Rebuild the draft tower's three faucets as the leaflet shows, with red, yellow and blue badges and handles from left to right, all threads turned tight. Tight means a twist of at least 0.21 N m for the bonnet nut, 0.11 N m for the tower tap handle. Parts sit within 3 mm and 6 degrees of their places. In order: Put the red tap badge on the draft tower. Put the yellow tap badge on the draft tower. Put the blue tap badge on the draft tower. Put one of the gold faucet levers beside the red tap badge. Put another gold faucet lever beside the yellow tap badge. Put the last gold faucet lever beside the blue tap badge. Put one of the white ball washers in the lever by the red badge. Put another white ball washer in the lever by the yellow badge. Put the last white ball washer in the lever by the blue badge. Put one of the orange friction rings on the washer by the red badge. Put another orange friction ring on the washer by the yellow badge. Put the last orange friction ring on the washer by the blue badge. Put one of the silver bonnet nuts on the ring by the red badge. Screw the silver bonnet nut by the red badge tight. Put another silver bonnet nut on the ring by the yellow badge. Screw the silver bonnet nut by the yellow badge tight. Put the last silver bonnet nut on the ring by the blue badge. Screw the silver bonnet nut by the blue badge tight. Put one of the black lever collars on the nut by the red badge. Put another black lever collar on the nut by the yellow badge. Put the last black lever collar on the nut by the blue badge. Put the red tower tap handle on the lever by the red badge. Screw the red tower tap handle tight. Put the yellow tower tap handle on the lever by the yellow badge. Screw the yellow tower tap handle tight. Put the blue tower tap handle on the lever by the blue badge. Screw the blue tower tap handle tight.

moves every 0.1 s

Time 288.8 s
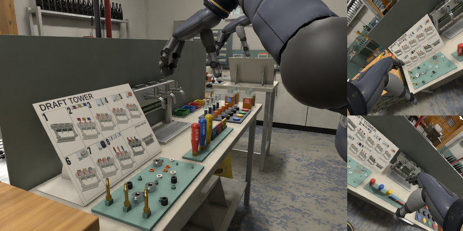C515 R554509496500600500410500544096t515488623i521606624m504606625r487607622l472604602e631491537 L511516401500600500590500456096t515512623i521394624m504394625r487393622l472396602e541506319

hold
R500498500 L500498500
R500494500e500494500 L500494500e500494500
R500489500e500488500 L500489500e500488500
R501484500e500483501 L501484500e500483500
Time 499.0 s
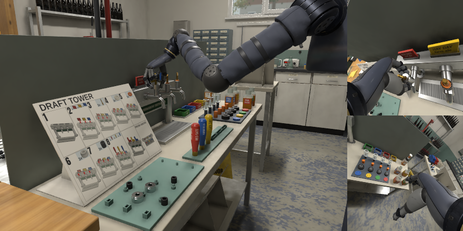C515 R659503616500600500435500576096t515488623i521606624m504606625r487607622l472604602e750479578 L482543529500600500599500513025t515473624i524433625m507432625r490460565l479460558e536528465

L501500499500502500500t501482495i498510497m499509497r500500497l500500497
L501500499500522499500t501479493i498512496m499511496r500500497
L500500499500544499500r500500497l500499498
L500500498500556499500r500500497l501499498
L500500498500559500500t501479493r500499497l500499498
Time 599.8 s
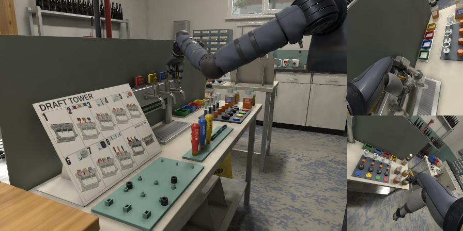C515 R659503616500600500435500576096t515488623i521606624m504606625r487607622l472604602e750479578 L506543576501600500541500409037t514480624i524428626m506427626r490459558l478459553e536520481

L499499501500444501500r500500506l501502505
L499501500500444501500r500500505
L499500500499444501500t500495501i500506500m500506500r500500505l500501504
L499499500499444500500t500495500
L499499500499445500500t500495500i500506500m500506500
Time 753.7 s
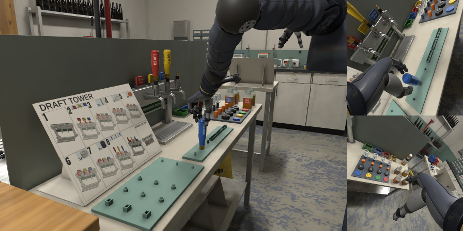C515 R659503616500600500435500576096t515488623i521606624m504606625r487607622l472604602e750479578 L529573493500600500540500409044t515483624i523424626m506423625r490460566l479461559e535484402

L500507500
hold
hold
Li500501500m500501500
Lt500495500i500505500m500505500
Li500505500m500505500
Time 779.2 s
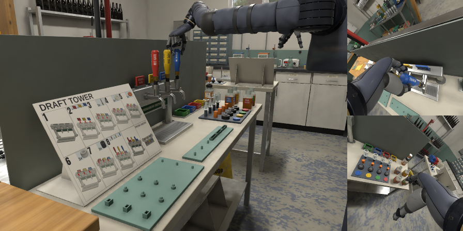C515 R659503616500600500435500576096t515488623i521606624m504606625r487607622l472604602e750479578 L505510576501600502597499523026t516475624i524436625m506433625r490460565l478461559e536482501

L500499499500547500500i499509498r500500497l501499497
L500500499500552499500i499509497r500500497l501500497e477508458
L499500499500554499500r500500497l500500498
L499500499500554500500r500500497l500500498
L499500500500553500500
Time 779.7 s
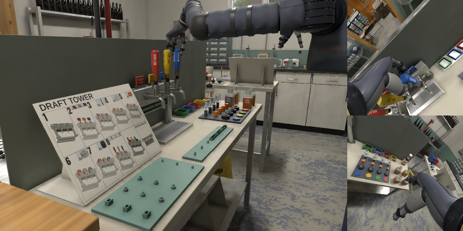C515 R659503616500600500435500576096t515488623i521606624m504606625r487607622l472604602e750479578 L505510576502600499573498432024t516474624i524436625m506434625r490460560l479461554e525487483

L499500500501553499500t499483495r500499497l500499498
L498500500501552499500
L498500500501551500500
L498499501501551500500r499499499l500499499
L498499501501546499500
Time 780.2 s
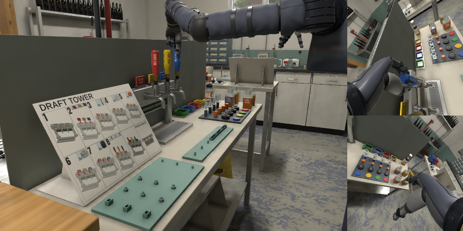C515 R659503616500600500435500576096t515488623i521606624m504606625r487607622l472604602e750479578 L506510576501600497488498401024t516475624i524436625m506434625r490459557l478459552e526487485

L498500502501539499500t499484496i498508498
L498499502501528500500t499492498i499504499m500503499
L498499501501514500500t499500500i500500499m500499500r501500500l500501500
L498500501500495500500t498501500i500499500m500498500
L498500501500476500500t498502500i500497500m500497500e486513474
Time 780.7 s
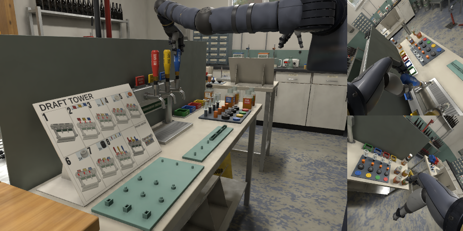C515 R659503616500600500435500576096t515488623i521606624m504606625r487607622l472604602e750479578 L505510576501600498453498412028t518477625i524435625m506433625r491459557l478459552e531482494

L498500500500465500500t498503499i500496500m500496500
L500500498500458500500t498504499i500493500m500494500r499501502l501500502
L501500499501453500500t499502500r499501504l501502503e491514477
L502500500501449500500l501501505e498518489
L501499500500446499500r500500506
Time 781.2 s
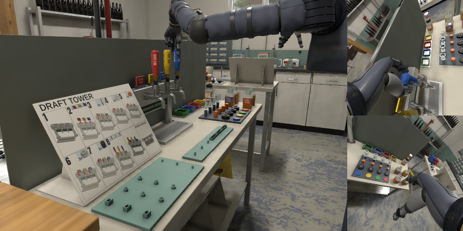C515 R659503616500600500435500576096t515488623i521606624m504606625r487607622l472604602e750479578 L505510576501600499529499404039t515481624i524427625m506427625r490460560l479461555e525490481

L500500500500444499500l500500502
L500500500500444500500t500498500i499501500m500501500r500500504l500500503
L501500500500444500500t500494500i499505500m500505500e512489530
R499500500 L500499499499443500500
R500500500 L501499500499443500500t499495500i500505500m500505500
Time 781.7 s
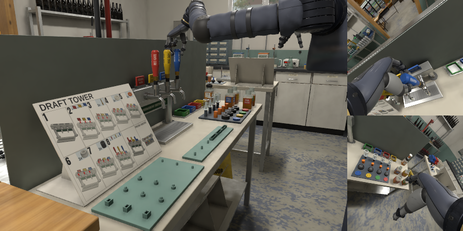C515 R659503616500600500435500576096t515488623i521606624m504606625r487607622l472604602e750479578 L505510576502600502597498476032t515477625i523431625m506430625r490460566l479461559e530488492

L502500500499444500500t500501500i500505500m500505500
L502500500498458500500i500505500m500505500
R500500500 L501500499498480500500t501501500i500505500m500500499
Lt501494499i500501499m500502499
Lt501487498i499504499m500506498r500500498l500500498
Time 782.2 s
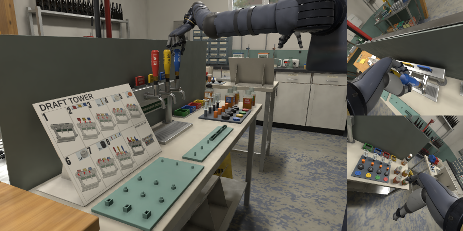C515 R659503616500600500435500576096t515488623i521606624m504606625r487607622l472604602e750479578 L505510576500600502594499534028t515477625i524436625m506433625r490460566l479461559e540484506

Lt501483496i499506498m500508498r500500497l501500497
L501500499499508500500t500487497i499506498m500506498r500500497
L501500499499521500500t500486496i499507497m499507497r500500497l501499497
L501500499500535499500t500489497i499506498r500500497e478509469
L500500499500546499500t499490498m500506498r500500497l500500498
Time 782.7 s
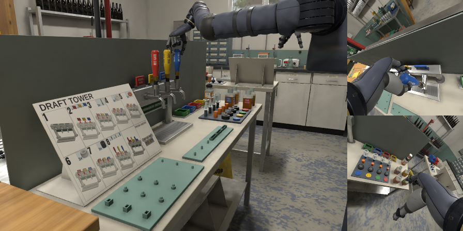C515 R659503616500600500435500576096t515488623i521606624m504606625r487607622l472604602e750479578 L505510576501600501600499505025t516474624i524435625m506434625r490460561l479460555e534486499

L500500499500552499500t499488497i499507498m500507497r500500497l500500498
L500500499500553499500t499486496l500499498
L500500499501553499500t499484496i499508498m500508497r500499497l500499498e484506466
L500500500501554499500l500499498
L499500500501553499500
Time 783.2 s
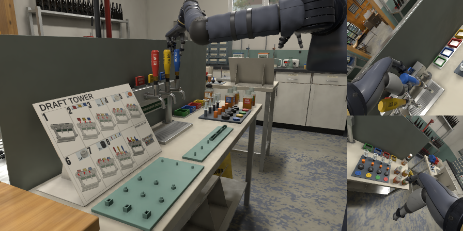C515 R659503616500600500435500576096t515488623i521606624m504606625r487607622l472604602e750479578 L505510576502600499569498427024t516474624i524435625m506434625r490459558l479459552e525490482

L499500500501552499500r500499499l500499499
L499500500501551500500
L499500501501551500500
L499500501500547499500r499498499
L499500501500541499500
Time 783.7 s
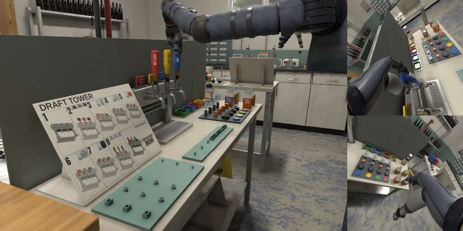C515 R659503616500600500435500576096t515488623i521606624m504606625r487607622l472604602e750479578 L506510576501600498474498404024t516474624i524436625m506434625r490458556l478458551e528487488

L499499501501530499500t499491498i499504499m500504499r500499500
L500499501501516500500t500499500i500501500m500501500r501501500
L500500501500503500500t499501500i500499500m500498500
L499500501500494500500t499502500i500497500m500497500r500501500
L499500500500483499500t499503500i500496500m500496500
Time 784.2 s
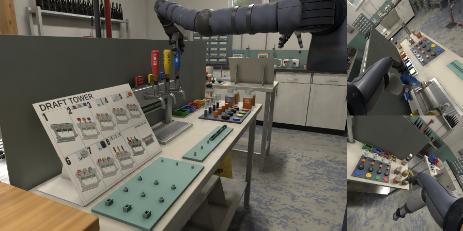C515 R659503616500600500435500576096t515488623i521606624m504606625r487607622l472604602e750479578 L505510576500600499451499413029t517477625i524434625m507433625r491458556l478458551e531483494

L499500500499468499500t499504500i500494500m500495500r500501502l500501501
L500500499499458500500t499503500i500495500m500496500r500503503l500502504e486517466
L501500499500453500500t499501499i499496500r500501506l500501503e490516473
L501500499501450500500l501501505
L500500500501447500500t499499500m500499500r500501503
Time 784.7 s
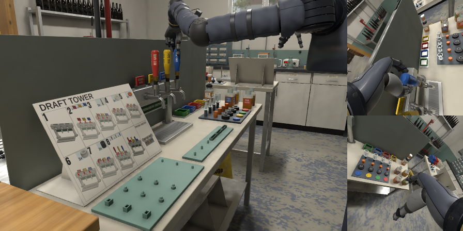C515 R659503616500600500435500576096t515488623i521606624m504606625r487607622l472604602e750479578 L505510576502600498514498401038t516480624i524427625m507427625r490460561l478460554e525492481

L500500500500445500500r500500502l500500503
L501500500500445500500r500499503l500500502
L501499500500444500500t500498500i500502500m500502500r499499503l500501502
L501499500500444500500t500495500i500504500m500504500e516488536
L501499500499444500500t500495500i500504500m500504500r500500501
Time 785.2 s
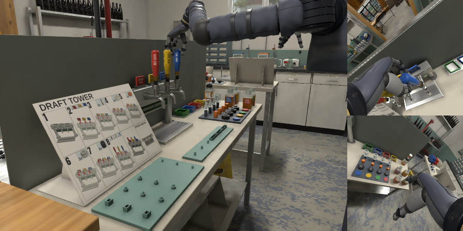C515 R659503616500600500435500576096t515488623i521606624m504606625r487607622l472604602e750479578 L505510576502600502591499459036t515479624i523428625m507428625r490460565l478461559e529489491

L501500499499448500500t500495500i500504500m500504500
L502500500499455499500t500501500i500504500m500504500
L501500499499471499500i500504500m500504500
L501500499499488500500i500502500m499500500
L500500499499507500500t501493499m500503499
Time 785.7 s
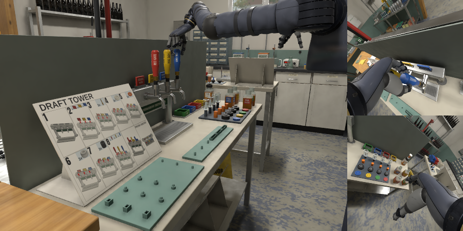C515 R659503616500600500435500576096t515488623i521606624m504606625r487607622l472604602e750479578 L505510576501600502595499533029t515477624i524434625m506433625r490460566l478461559e539485506

L500500499499524500500t501486497i499504499m500505498r500500497l501499498
L500500499500538499500t501484496i499506498m500507497e477509468
L500500500500547499500i499507498r500500497l501499497
L499500500500552500500t500484496i499508498m500508498r500500497
L499500500500554500500m500507498l500500498e481507462
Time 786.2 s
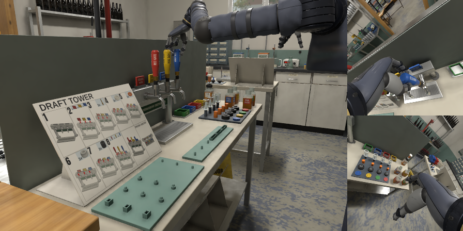C515 R659503616500600500435500576096t515488623i521606624m504606625r487607622l472604602e750479578 L505510576502600501597498474025t516474624i523434625m506433625r490460563l479460556e529489491

L499500500501554499500r500500497l500500498
L500500501501554499500l500500498
L499500501501553499500r500500497l500499498
L499500501501553499500
L500500501501552500500r500499498l500499498
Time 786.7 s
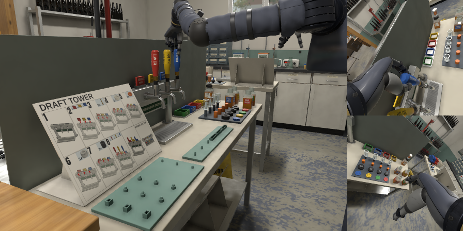C515 R659503616500600500435500576096t515488623i521606624m504606625r487607622l472604602e750479578 L505510576502600498522498403025t515474624i524434625m506434625r490460558l479459553e525491481

L500500501501551500500
L500500502500546499500
L500500502500539499500t500486496i499506498r499499499l500499499
L501500501500526500500t500493498i500503499m500503499
L501500501500512500500t499500500i500499500m500499500r500500501l500500501
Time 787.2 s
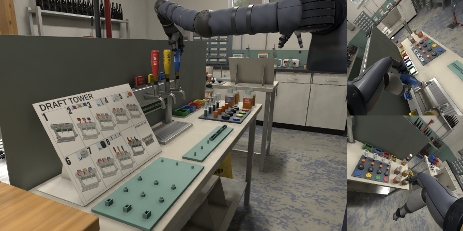C515 R659503616500600500435500576096t515488623i521606624m504606625r487607622l472604602e750479578 L505510576501600498453499412025t516474624i524434625m506434625r490458557l478458551e531483495

L500500501500492500500t499501500i500498500m500498500r501501501l500501501
L499500500500474500500t499502500i500496500m500496500
L499500499500464500500t500502499i500495500m500495500e484519467
L500500499500457500500t500503500i500495500m500495500r500501502l501501502
L501500499500452500500t500502500l501502503e492514477
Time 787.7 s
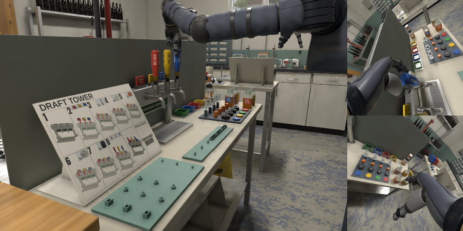C515 R659503616500600500435500576096t515488623i521606624m504606625r487607622l472604602e750479578 L505510576501600498493498400035t515479624i524428625m506428625r491459558l478459553e526489484

L501500500500449499500r499500506l500501502
L501500500500447499500r499500505l501502503
L500500500500446500500r500501503
L500499500500444501500t500499500r500500503l500500504
L500499500500443500500t500495500i500504500m500504500l500499503
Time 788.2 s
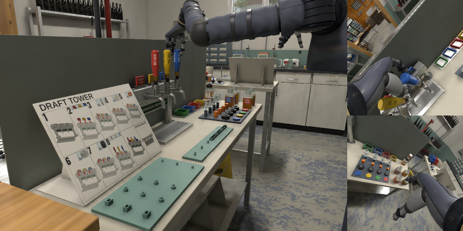C515 R659503616500600500435500576096t515488623i521606624m504606625r487607622l472604602e750478578 L505510576502600500579499439038t515480624i524427625m506427625r490461564l479462557e527491485

L501500500500443500500
L501500500499444500500t500496500i500504500m500504500e523485542
L502500500498444500500t500501500i500504500m500504500
L501499499499458500500i500504500m500504500e523479535
L502500499499480500500i500504500m500504500
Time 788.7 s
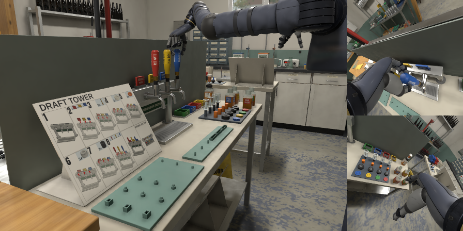C515 R659503616500600500435500576096t515488623i521606624m504606625r487607622l472604602e750479578 L505510576501600503596499529030t515477624i524433625m506432625r490460566l479461559e538484505

Lt500496500i500501500m500502500
Lt501489498i499503499m500504498r500500498l500500498
Lt501484496i499506498m499507497r500500497
L501499500500508500500t501484496i499507498r500500497l501500497
L500499500500521500500t501484496i499509498m500508497r500500497
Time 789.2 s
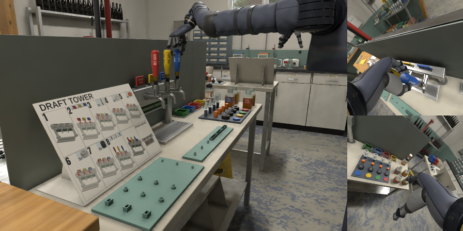C515 R659503616500600500435500576096t515488623i521606624m504606625r487607622l472604602e750479578 L505510576500600502596499529025t516473624i524433625m506434625r490460563l479461557e538483505

L499499499500536499500r500500497l501499498
L499499499500547499500r500500497l500500498
L499500499500552500500t500485496r500500497l500500498e476507458
L500500500500553500500
L500500500500553499500r500499497l500499498
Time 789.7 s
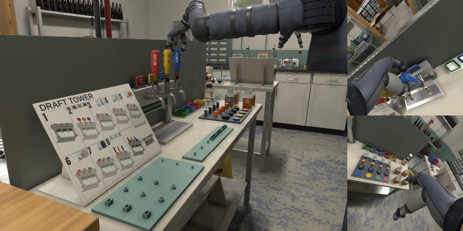C515 R659503616500600500435500576096t515488623i521606624m504606625r487607622l472604602e750479578 L505510576501600500591499458025t516474624i524434625m507434625r490460559l479461554e527488486

L500500500501554499500
L500500500501553499500
L500500501501552499500r499499499l500499499
L500500501501551499500
L500500501501551499500
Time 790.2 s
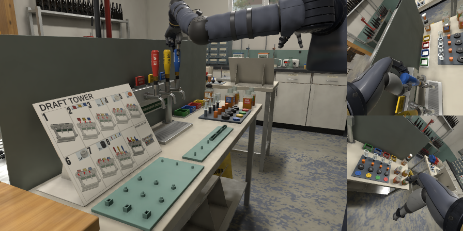C515 R659503616500600500435500576096t515488623i521606624m504606625r487607622l472604602e750479578 L505511576502600498508498400025t515474624i524434625m507434625r490459557l478459552e525490482

L500499501500548500500r500498499l500499499
L500499501500541500500
L501499501501530500500t500491498i499505499m500504499r500499500
L501499501501516500500t500499500i500501500m500501500r500501500l500501501
L500499500500503501500t500501500i500498500m500498500
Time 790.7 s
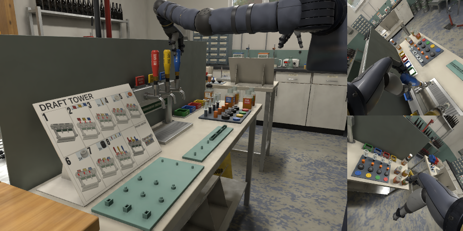C515 R659503616500600500435500576096t515488623i521606624m504606625r487607622l472604602e750479578 L505510576502600498447500415026t516475624i524434625m507434625r490457556l478458551e532482496

L500500500500494501500t500502500i500497500m500497500r500501500
L499500500499482500500t500502500i500496500m500496500
L499500499499467500500t500503500i500494500m500495500r500501502l501500501e484516468
L499500499500456500500t500503500m500496500r500500504l500500503
L501501498500451500500t500502500m500497500r500501503l500501504e489515470
